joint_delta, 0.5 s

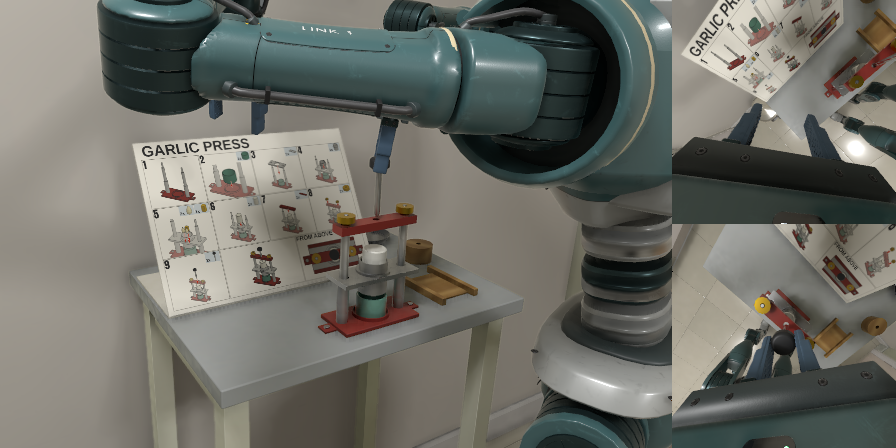R joints 98 24 -88 118 -88 86 59, 360 -16 269, 12 9 -99, 58 -82 0, 29. L joints 95 50 -76 107 -88 84 -20, 487 165 343, 28 -26 -92, -95 -23 -22, 60. Torso joints 502. Base. Camera -137 752 473, 57 -76 -32, -79 -61 3

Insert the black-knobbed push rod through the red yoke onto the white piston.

R481500482504472486504472
